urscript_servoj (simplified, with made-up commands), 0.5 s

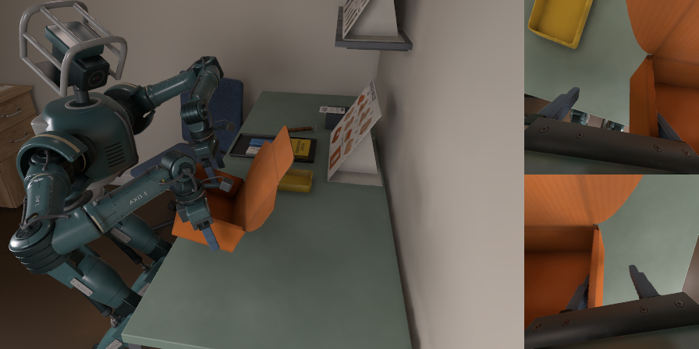R joints 87 65 -71 111 86 -91 22, 470 -290 899, 27 7 -96, 39 -92 4, 61. L joints 114 18 -99 110 94 -82 96, 415 15 900, 29 2 -96, 9 -100 1, 110. Torso joints 244. Base. Camera 693 -1021 1506, -12 86 -50, 99 13 0
right: servoj([1.5133, 1.1261, -1.2394, 1.9309, 1.5017, -1.5950, 0.3854])
right: rq_move(114)
left: servoj([1.9874, 0.3206, -1.7354, 1.9194, 1.6380, -1.4310, 1.6677])
left: rq_move(0)
set_torso([0.244])
set_base([0.000, 0.000, 0.0000])

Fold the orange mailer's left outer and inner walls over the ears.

right: servoj([1.4183, 1.2022, -1.2477, 2.0077, 1.3680, -1.3817, 0.3948])
right: rq_move(116)
left: servoj([1.9741, 0.3042, -1.8210, 1.9991, 1.4241, -1.3881, 1.7860])
set_base([0.000, 0.000, 0.0001])
